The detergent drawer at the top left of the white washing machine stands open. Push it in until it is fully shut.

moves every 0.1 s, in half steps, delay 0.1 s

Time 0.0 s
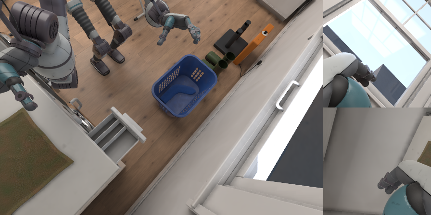C571 R433601269540493408416538461119t521486652i530630654m506630655e416707346 L542640367489490401410543506119t521513652i530370654m506370654e525737504

hold
L500506494502502496500
R500500500 L500514486504504490500
L500526476506508482500
L496536468508512476500
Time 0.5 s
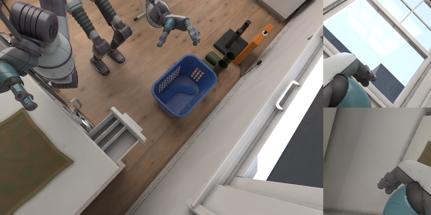C571 R433601269540493408416538461119t521486652i530630654m506630655e416707346 L542642364486493401413549509119t521513652i530370654m506370654e530735506

L494546464512514470500
L491550460512514466500
L489554460514516466500e586452521
L485554458514518466500e588444515
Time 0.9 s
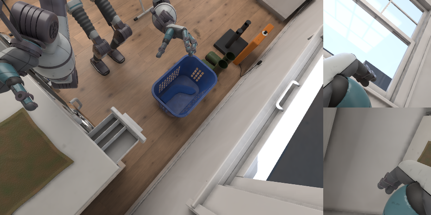C571 R433601269540493408416538461119t521486652i530630654m506630655e416707346 L540651357478504403425563520119t521514652i530370654m506370654e539730510

L485552458514518464500e590438507
L483552458514516464500e584438499
L483552458514516464500
L483552458514516466500
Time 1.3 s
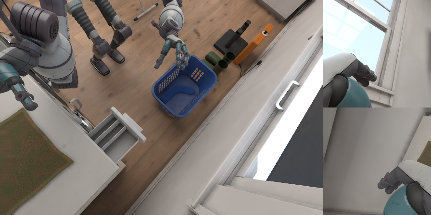C571 R433601269540493408416538461119t521486652i530630654m506630655e416707346 L536663348470522407448578535119t521514652i530370654m506370654e559717510

L481552458514518466500
L479552458514518464500
L479550458516516464500
L479550456516516464500
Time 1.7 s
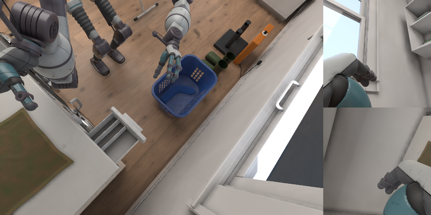C571 R433601269540493408416538461119t521486652i530630654m506630655e416707346 L532673340467536413469583546119t521514652i530370654m506370654e569707507

L477548456514516464500
L475548456514518464500
L473548456516516464500
L473546454516516464500
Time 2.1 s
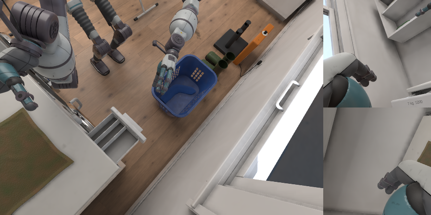C571 R433601269540493408416538461119t521486652i530630654m506630655e416707346 L527685330469554422498582557119t521514652i530370654m506370654e583686494

L471546454516516464500
L471544454514516464500
L469542454514516466500
L467542454514516466500
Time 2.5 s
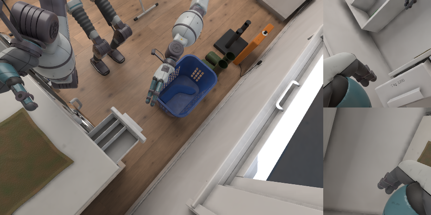C571 R433601269540493408416538461119t521486652i530630654m506630655e416707346 L521695321476568430523573564119t521514652i530370654m506370654e589666478

L469536456514516466500
L471532460514514470500
L476524468512510476500
L482518478508506482500
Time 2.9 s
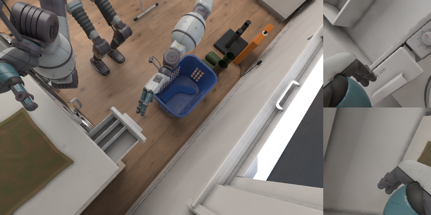C571 R433601269540493408416538461119t521486652i530630654m506630655e416707346 L516702314484577438542562566119t521514652i530370654m506370654e588650464

L490510488504504490500
L494504494502502496500
L498500498
hold
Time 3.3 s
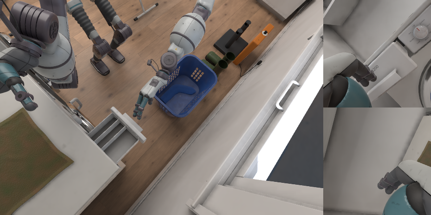C571 R433601269540493408416538461119t521486652i530630654m506630655e416707346 L515704312487579441547558567119t521514652i530370654m506370654e586642456

hold
L496500498
L486498486
L470498470
L457498451
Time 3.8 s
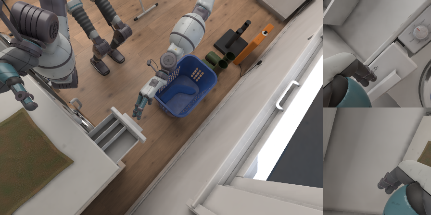C571 R433601269540493408416538461119t521486652i530630654m506630655e416707346 L513704310487579441547558567119t521514652i530370654m506370654e584641453

L445500439
L435500429
L427500421
L421500417
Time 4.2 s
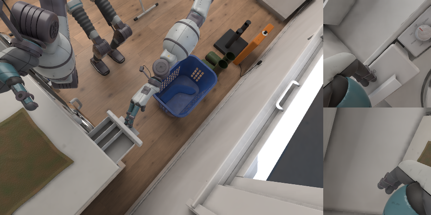C571 R433601269540493408416538461119t521486652i530630654m506630655e416707346 L502704297487579441547558567119t521514652i530372654m506370654e574641438

L423500417i500498499
L431500425
L441500437i501497499
L453500449
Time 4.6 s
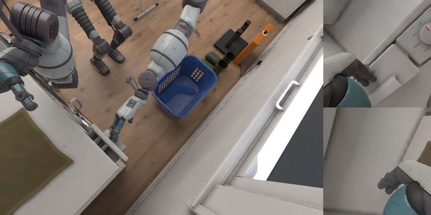C571 R433601269540493408416538461119t521486652i530630654m506630655e416707346 L488704281487580441547557567119t521514652i529371654m506370654e560642424

L463500459
L472498470
L478502478
Li501490497
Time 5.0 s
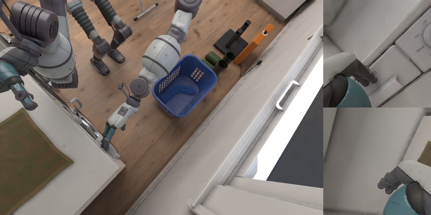C571 R433601269540493408416538461119t521486652i530630654m506630655e416707346 L482703275487579440547558566119t521514652i529377656m506370654e555643419

Li502485495
L488510488i503482494
L484510486i503479493m500498500
L482508484i503477492
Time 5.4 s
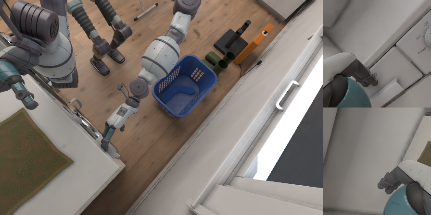C571 R433601270540493408416538461119t521486652i530630654m506630655e416707346 L481702274486578439547560565117t521514652i529382657m506371655e554646420

Li503474491
Li504472489m500496499
Li504470488
Li504468487m500495499
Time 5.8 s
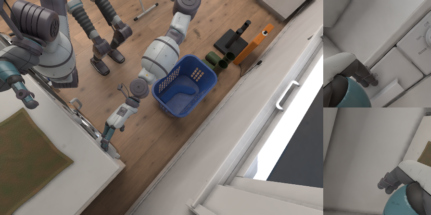C571 R434601270540493408416538461119t521486652i530630654m506630655e416707346 L481702274486577438547560565117t521514652i529381656m506372655e554646420

L482510486
Li504471490
Li504474491m500496500
L486506494i504476492m500496500
L498506508i504478493
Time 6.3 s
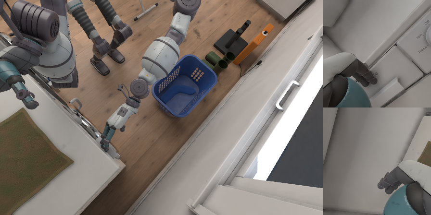C571 R434601270540493408416538461119t521486652i530630654m506630655e416707346 L482703274486577438546560565119t521514652i529379654m506370655e555647420

L520500528i504481494
L543490555i504487496m500501500
L565480573i502494498m500502500
L571476577i498506504m500503500
